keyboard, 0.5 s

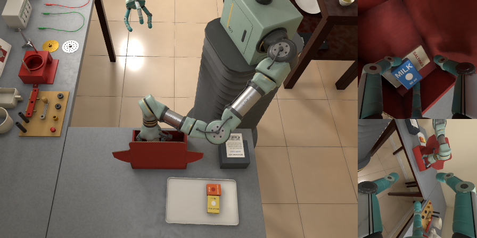R -142 962 1003, 24 47 -85, -74 -48 -47, 89, tips 0 -53 147, 45 26 147, -45 26 147. L -80 1179 477, 0 91 -41, 1 -41 -91, 75, tips 0 47 147, 37 -25 146, -37 -24 146. Base. Camera 1236, 3 88 47, 100 -4 0

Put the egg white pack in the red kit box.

L> d1 s1 z4 index 5 1 0 middle -5 0 1
